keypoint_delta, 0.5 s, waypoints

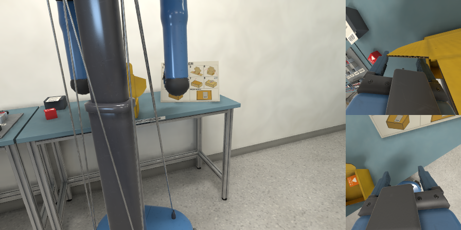R -10 280 1278, -1 86 50, 99 6 -8, 78. L -524 293 1299, -28 94 19, 87 33 -37, 78. Base. Camera 1302, -1 34 94, 100 4 0

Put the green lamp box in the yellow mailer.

R500500501499500499499500499 L395494596522497490554508547 B500500500
